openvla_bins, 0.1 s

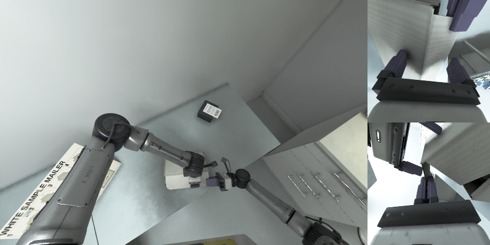R 127 303 688, -100 8 -4, -4 0 100, 2. L 47 269 682, 2 58 82, 9 81 -57, 92. Base. Head -6 66. Camera 913, 0 -41 -91

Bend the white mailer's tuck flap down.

128 128 127 118 131 128 43 128 128 128 128 128 128 249 128 128 128 128 128
